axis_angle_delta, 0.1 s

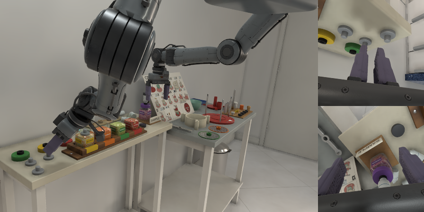R 574 -75 963, 0 0 -100, 0 100 0, 94. L 316 464 889, 38 51 -77, -81 59 0, 16. Base. Camera -434 572 1220, 81 -53 -24, -53 -84 7

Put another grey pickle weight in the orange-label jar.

right position: 0.0 0.0 0.0
left position: -1.4 2.4 -1.4; rotation: 0.12 -0.06 0.99 4.2
base: 0.0 0.0 0.0
